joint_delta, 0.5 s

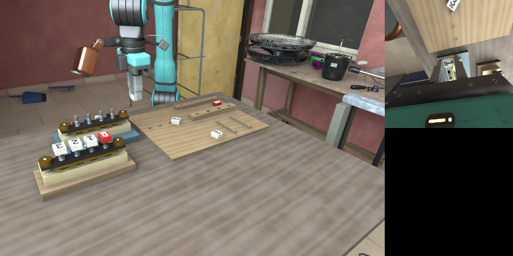R joints 54 3 101 0 76 51, 432 -499 112, 0 1 -100, 97 -26 0, 25. Camera 1017 -971 402, -55 69 -47, 77 64 5

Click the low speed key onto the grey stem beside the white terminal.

R560575397497526442475
